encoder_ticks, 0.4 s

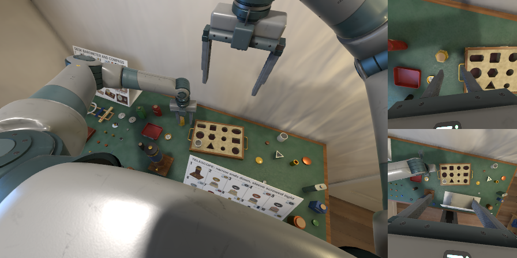R joints 91 7 -63 113 -78 115 -72, 441 35 527, 0 0 -100, 0 -100 0, 128. L joints 66 42 -98 104 66 -72 83, 530 226 100, -1 0 -100, 28 -96 0, 56. Torso joints 886. Base. Camera 119 24 813, 46 17 -87, 34 -94 0
3078,2130,1335,3329,1156,3357,1230,128,2798,2531,934,3235,2799,1231,2996,56,886,0,0,2048

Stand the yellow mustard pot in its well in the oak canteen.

3078,2130,1336,3330,1157,3357,1230,128,2789,2556,959,3154,2825,1256,2980,56,886,0,0,2048
